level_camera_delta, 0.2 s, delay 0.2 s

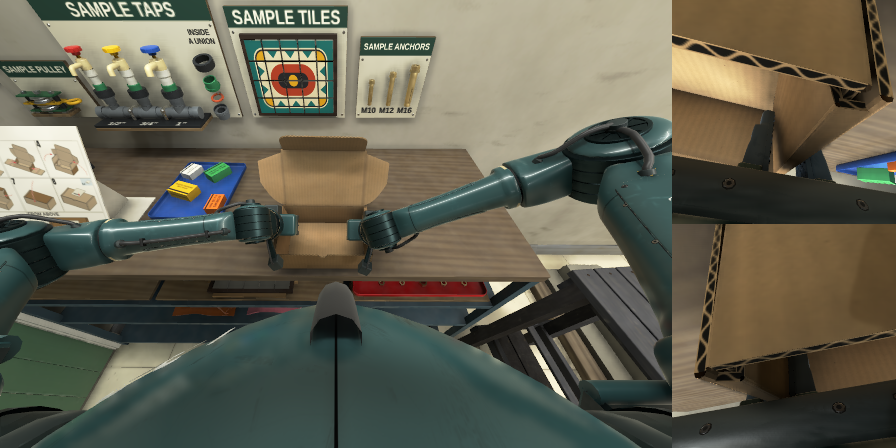R 80 484 383, -2 79 61, -100 -2 0, 9. L -140 469 389, 4 78 63, -100 2 3, 20. Base. Head 0 50. Camera 1314, 0 77 64, 100 0 0

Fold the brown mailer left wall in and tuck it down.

R503500502500503498491 L498497499499500502489 B500500500
